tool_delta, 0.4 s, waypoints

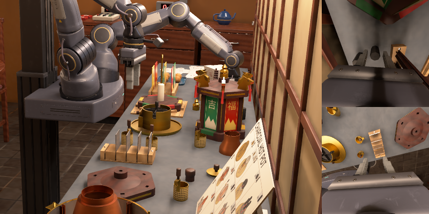R -77 390 1580, 0 100 0, -31 0 -95, 44. L 320 610 2049, 0 100 0, -96 0 27, 46. Base. Camera 651, 1 28 96, 100 -4 0

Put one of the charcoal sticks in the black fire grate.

R500499501500500500500 L500500500500500500479 B500500500
